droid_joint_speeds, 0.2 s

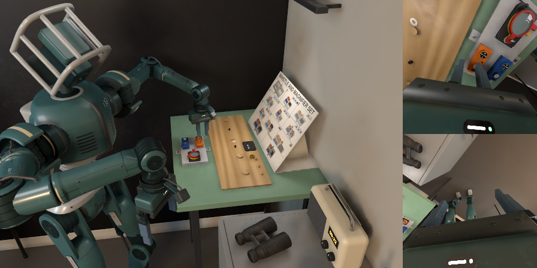R joints 110 43 -97 89 -75 98 -133, 494 -223 260, 0 0 -100, 0 -100 0, 110. L joints 100 107 -113 120 81 -80 -30, 269 477 57, 0 -1 -100, -69 -73 0, 26. Torso joints 466. Base. Camera 871 -718 904, -38 75 -54, 90 43 -4

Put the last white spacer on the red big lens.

[0.01, 0.01, 0.00, 0.02, 0.00, 0.00, 0.01, 0.00, -0.03, -0.67, 0.04, -0.80, 0.28, 0.13, -0.18, 0.76, 0.000, 0.000, 0.000, 0.00]
